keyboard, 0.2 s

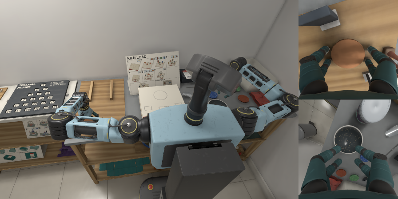R 504 727 778, 0 100 0, -63 0 78, 32, tips 19 -24 131, 19 24 131, -19 24 131, -19 -24 131. L -382 894 662, 0 100 -1, -99 0 11, 89, tips 18 53 131, 19 -53 131, -19 -53 131, -19 53 131. Base. Camera 918, 1 72 70, 100 -2 0

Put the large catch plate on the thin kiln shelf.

R> x1
